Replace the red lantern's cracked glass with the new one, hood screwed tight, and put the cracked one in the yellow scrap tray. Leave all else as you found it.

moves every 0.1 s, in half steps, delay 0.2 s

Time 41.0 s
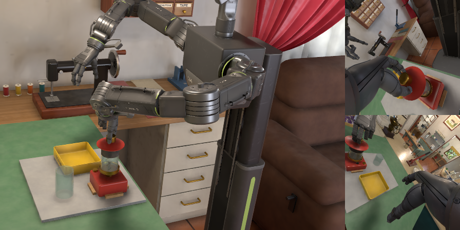C525 R438663651500600500440500420081t513489603i520589604m505590605r492534556l482533550e473609742 L469683585499600500476500403037t512485605i520436605m505436605r492466556l482467550e525624536

L501496496498552499500e449424569
hold
hold
hold
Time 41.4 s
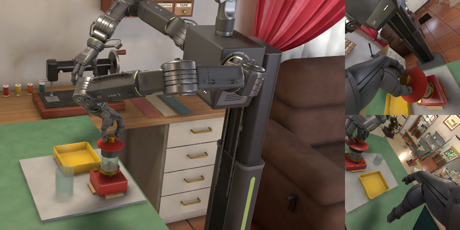C525 R438663652500600500440500420081t513489603i520589604m505590605r492534556l482533550e473609742 L469683586500600501432501426037t512485605i520436605m505436605r492466556l482467550e515611548

L503498497497500501500
hold
L502498501t500497500i500502500m500504500
L502500501500498500500t500495500i500504500m500505500
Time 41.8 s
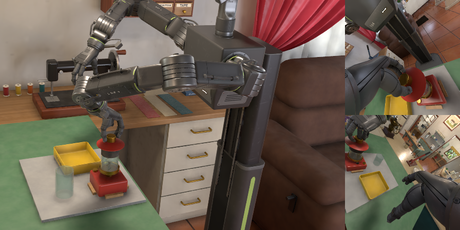C525 R439663651500600500440500420081t513489603i520589604m505590605r492534556l482533550e473609742 L469683585500600500432500427037t512485605i520436605m505436605r492466556l482467550e515611548

L502500501500496500500t500495500m500505500
L503500499500492500500t500495500i500504500m500505500
L503500499500488500500t500496500i500504500
L503500499500478500500t500501500m500501500
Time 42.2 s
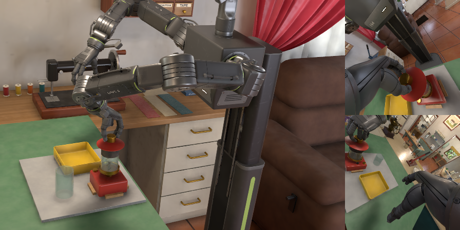C525 R439663651500600500440500420081t513489603i520589604m505590605r492534556l482533550e473609742 L469683585500600500433500426029t513481605i520439605m505440605r492466556l482467550e515611548

L503500499500464500500t501489497i500504499m500506497r500500499
L503500499500436500500t503473490i499511497m500514494r500500498l500500498e542522451
L503500497500408500500t505465486i498515496m499517493r500500497e567538428
L503498497501386503500t504472489i498512496m499514494l501500498e584534421
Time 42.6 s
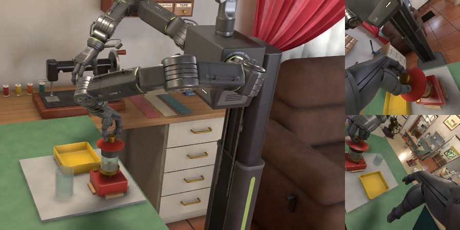C525 R439663651500600500440500420081t513489603i520589604m505590605r492534556l482533550e473609742 L469683585500600500445500417026t512480604i520441605m505442605r492466555l482467550e519611544

L505498498501376503500t505470488i498514496m499515494r500500498l501500498
L505498498501372503500t505470487r500500498e581488450
L504498499502374501500t505471488r500500498l500500498
L503498499502386501500t504475491i498513497m500513495r500500498l500500498e544446490
